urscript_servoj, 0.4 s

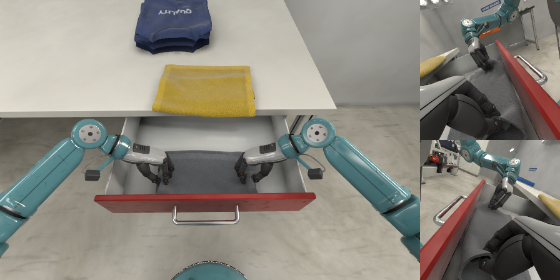R joints 35 34 -37 99 82 -73 -39, 410 -107 704, -29 20 -94, 25 96 12, 3, tips 14 38 123, 21 56 125, 4 56 124. L joints 31 36 -32 100 84 -74 -41, 409 133 704, -29 -21 -93, -28 95 -13, 2, tips 15 -35 126, 21 -52 126, 5 -52 126. Torso joints 199. Base. Head 0 56. Camera 187 0 1239, 56 0 -83, 0 -100 0
servoj([0.6028, 0.5957, -0.6428, 1.7286, 1.4373, -1.2772, -0.6771]) # right
rq_move(247) # right
set_thumb([0.014, 0.038, 0.123]) # right
set_index([0.021, 0.056, 0.125]) # right
set_middle([0.004, 0.056, 0.124]) # right
servoj([0.5475, 0.6341, -0.5615, 1.7401, 1.4630, -1.2989, -0.7117]) # left
rq_move(250) # left
set_thumb([0.015, -0.035, 0.126]) # left
set_index([0.021, -0.052, 0.126]) # left
set_middle([0.005, -0.052, 0.126]) # left
set_torso([0.199])
set_base([0.000, 0.000, 0.0000])
set_head([0.0013, 0.9788])

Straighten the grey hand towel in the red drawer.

servoj([0.5891, 0.5935, -0.6510, 1.7214, 1.4224, -1.2654, -0.6869]) # right
rq_move(254) # right
set_thumb([0.017, 0.050, 0.119]) # right
set_index([0.020, 0.046, 0.121]) # right
set_middle([0.004, 0.053, 0.124]) # right
servoj([0.5386, 0.6306, -0.5727, 1.7308, 1.4474, -1.2922, -0.7216]) # left
rq_move(255) # left
set_thumb([0.017, -0.057, 0.118]) # left
set_index([0.020, -0.039, 0.121]) # left
set_middle([0.005, -0.045, 0.123]) # left
set_head([0.0013, 0.9762])
